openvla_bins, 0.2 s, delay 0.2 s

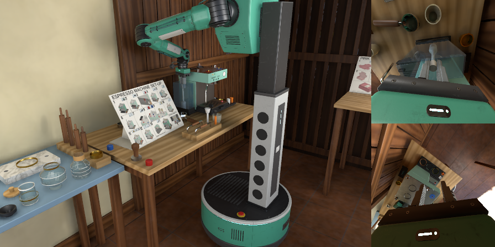R 243 -655 2069, 2 94 35, 99 -5 9, 40. L -17 -248 1911, 2 94 35, -54 -29 79, 17. Base. Camera 628, -2 -94 -35

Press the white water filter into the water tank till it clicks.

128 128 128 128 128 128 92 128 132 130 128 128 128 0 128 128 128
